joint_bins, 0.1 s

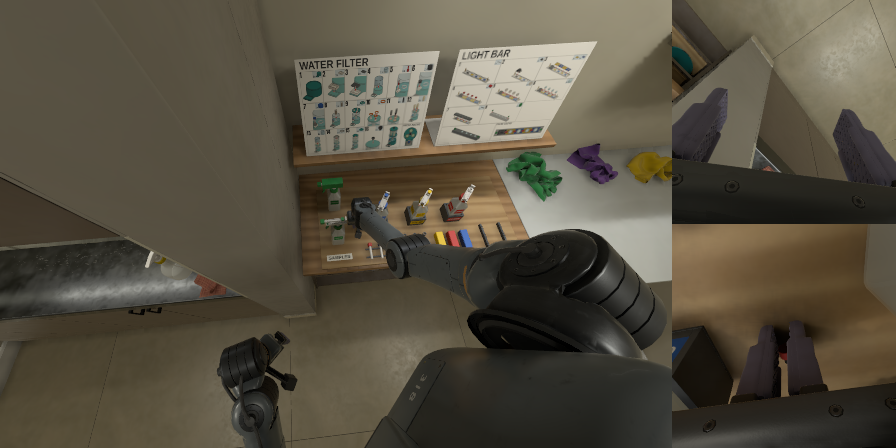R joints 21 7 35 34 12 -48 0, 435 -473 877, 8 -8 -99, 70 71 0, 12. L joints -10 7 -30 120 2 -107 29, 310 91 1148, 0 0 -100, 0 100 0, 94. Torso joints 774. Base. Head -50 65. Camera 199 -47 1886, 28 -33 -90, -77 -64 0

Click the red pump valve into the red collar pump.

121 123 128 149 131 116 125 1 128 128 128 128 128 128 128 255 128 128 128 128 128 128
